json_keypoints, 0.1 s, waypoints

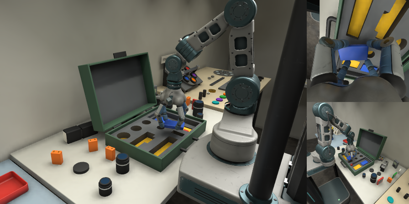R 355 -112 102, 0 0 -100, 91 -41 0, 72, tips 0 -46 157, 47 0 157, 0 45 157, -47 0 157. Base. Camera -92 680 563, 53 -76 -38, -81 -58 4
{"arm": {"points": [354.8, -112.1, 222.3, 312.7, -92.6, 102.3, 397.0, -130.7, 102.2], "thumb": [0.0, -46.2, 156.6], "index": [46.6, 0.0, 157.3], "middle": [0.0, 45.3, 156.9], "ring": [-46.7, 0.0, 157.0]}, "base": [0.0, 0.0, 0.000]}

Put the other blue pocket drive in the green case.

{"arm": {"points": [363.2, -191.5, 202.3, 331.7, -167.9, 82.3, 394.1, -215.9, 82.3], "thumb": [0.0, -34.9, 154.1], "index": [27.6, 1.0, 152.3], "middle": [1.0, 27.2, 152.9], "ring": [-28.7, 1.0, 153.0]}, "base": [0.1, 0.0, 0.000]}
